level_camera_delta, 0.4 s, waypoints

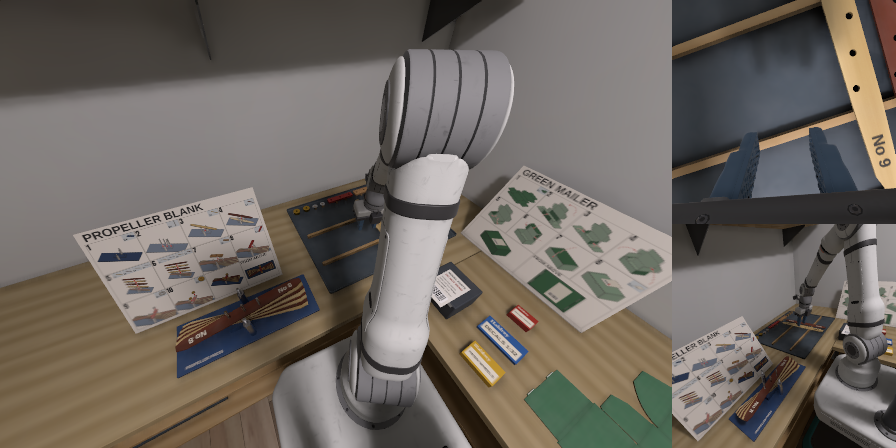R 106 552 538, -6 98 21, 97 1 22, 40. Base. Camera 660, 0 71 70, 100 0 0

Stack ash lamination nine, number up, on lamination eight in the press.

R575529556503474500500 B500500500
